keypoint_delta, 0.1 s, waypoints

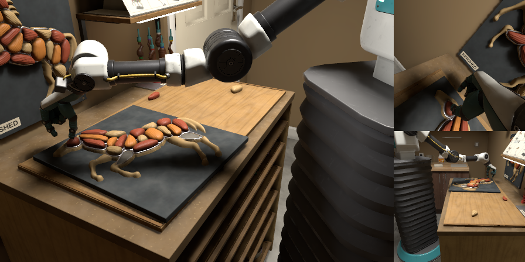R -352 403 746, -1 100 0, -98 -1 21, 20, tips 16 22 124, 15 71 125, 6 43 74, -10 40 66, -22 39 60. Base. Camera 471, -1 47 88, 100 1 0

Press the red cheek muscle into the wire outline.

R503516500496501502505501500t501502500i500500500m500500500r500500500l500500500 B500500500
